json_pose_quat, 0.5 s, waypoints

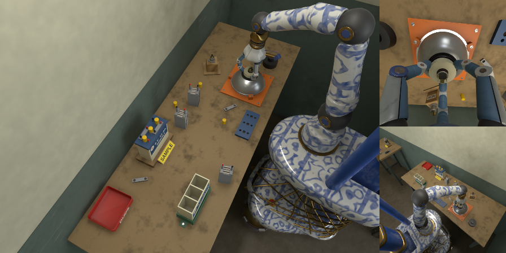R 435 -78 94, 1 0 -100, 28 96 1, 50, tips 0 -33 146, 28 16 146, -29 17 147. Base. Camera 121 774 1043, 32 -42 -85, -81 -59 -2
{"arm": {"position": [0.435, -0.078, 0.094], "rotation": [0.003, 0.143, 0.990, 0.002], "gripper": 0.050, "thumb": [0.000, -0.033, 0.146], "index": [0.028, 0.016, 0.146], "middle": [-0.029, 0.017, 0.147]}, "base": [0.000, 0.000, 0.000]}

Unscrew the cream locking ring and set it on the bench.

{"arm": {"position": [0.436, -0.078, 0.095], "rotation": [0.003, 0.350, 0.937, 0.001], "gripper": 0.063, "thumb": [0.000, -0.039, 0.146], "index": [0.035, 0.020, 0.146], "middle": [-0.034, 0.021, 0.147]}}
